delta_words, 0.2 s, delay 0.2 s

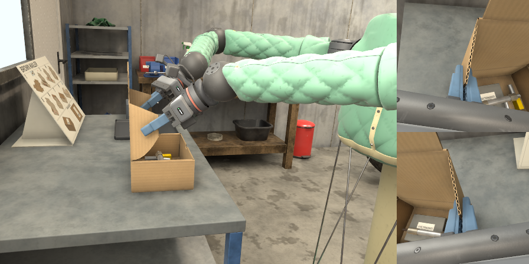R -156 225 1018, -71 58 -40, -49 0 87, 2. L -110 224 781, -80 58 11, 13 0 99, 3. Base. Camera 1248, 1 28 96, 100 -4 0

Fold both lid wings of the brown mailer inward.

R right 15 down 7 near 15 tipnear 3 cw 22 tipleft 7 close 2 L right 8 down 8 away 19 ccw 23 tipleft 7 close 3 B500500500
